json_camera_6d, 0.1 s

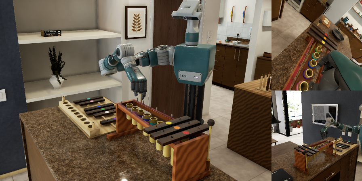R 17 22 1239, -1 95 31, 55 27 -79, 23, tips 15 21 124, 15 73 125, 7 43 74, -10 40 66, -21 40 58. Base. Camera 663, 1 -95 -32
{"arm": {"position": [0.017, 0.022, 1.239], "rotation": [0.837, -0.162, 0.522, 0.547, 0.265, -0.794], "gripper": 0.023, "thumb": [0.015, 0.021, 0.124], "index": [0.015, 0.073, 0.125], "middle": [0.007, 0.043, 0.074], "ring": [-0.010, 0.040, 0.066], "little": [-0.021, 0.040, 0.058]}, "base": [0.000, 0.000, 0.000]}

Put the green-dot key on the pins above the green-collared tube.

{"arm": {"position": [-0.017, 0.004, 1.293], "rotation": [0.836, -0.168, 0.522, 0.549, 0.270, -0.791], "gripper": 0.023, "thumb": [0.015, 0.021, 0.124], "index": [0.015, 0.073, 0.125], "middle": [0.007, 0.044, 0.073], "ring": [-0.010, 0.040, 0.065], "little": [-0.022, 0.040, 0.059]}, "base": [0.000, 0.000, 0.000]}
